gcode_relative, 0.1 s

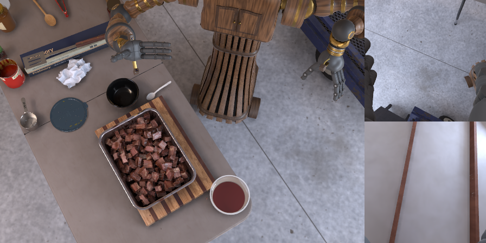R 549 -276 1491, 48 56 68, -55 79 -27, 126, tips 0 -102 125, 23 102 129, 0 102 129, -23 102 129. L 415 370 1319, 50 -2 -87, -43 -87 -23, 126, tips 0 76 145, 23 -74 147, 0 -74 147, -23 -74 147. Camera 1275 69 2868, -35 -10 -93, -25 97 -1

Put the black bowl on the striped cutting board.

T1 G91 G1 X21.7 Y-14.0 Z-15.8 A7.6 B6.0 C1.8 S126.1
